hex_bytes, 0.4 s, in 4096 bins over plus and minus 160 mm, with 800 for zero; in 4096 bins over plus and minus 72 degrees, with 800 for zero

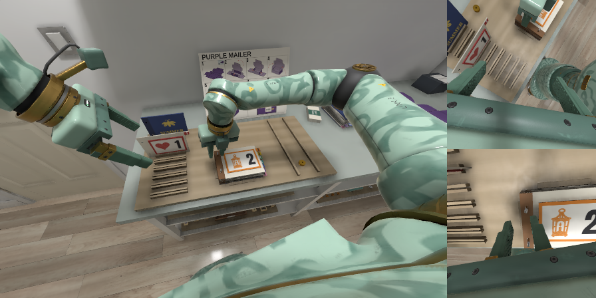R -24 404 307, -11 99 2, 94 10 32, 29. L -183 239 211, 40 88 24, 51 0 -86, 110. Base. Head -21 51. Camera 505, 0 78 63, 100 0 0

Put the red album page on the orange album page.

98A7217E19F891F544BC8800800800800800800000800800800800800
